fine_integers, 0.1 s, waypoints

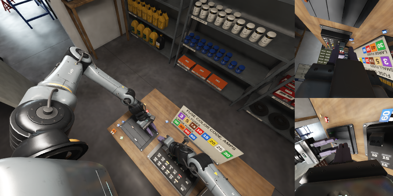R 338 126 123, -13 66 -74, 5 -74 -67, 4. L 327 189 116, 14 -69 -71, 97 23 -3, 31. Base. Camera 196 55 894, 26 40 -88, 84 -55 0
33820,12649,12342,-24059,-1226,1282,370,32699,18871,11561,15253,19483,-6609,3070,0,0,0

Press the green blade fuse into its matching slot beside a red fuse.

32089,9583,11408,-26484,6898,2599,0,29401,21551,10874,8966,25575,-7725,3157,-17,20,-1
